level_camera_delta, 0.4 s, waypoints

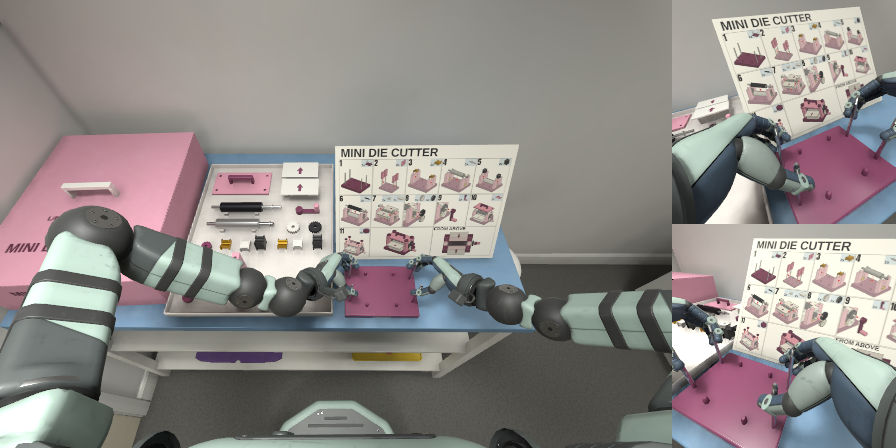R 176 652 305, -71 70 3, 2 -2 100, 51, tips 13 9 104, 17 71 105, 4 74 105, -11 72 102. L 40 648 308, 66 75 0, -3 3 -100, 54, tips 13 -2 105, 18 -65 105, 4 -72 105, -11 -68 102. Base. Head 0 55. Camera 741, 0 82 57, 100 0 0

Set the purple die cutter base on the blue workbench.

R501502501500500501485t499529495i500485498m499492499r503492500 L499502501500499499485t500472498i499513498m500511498r501506499 B500501500
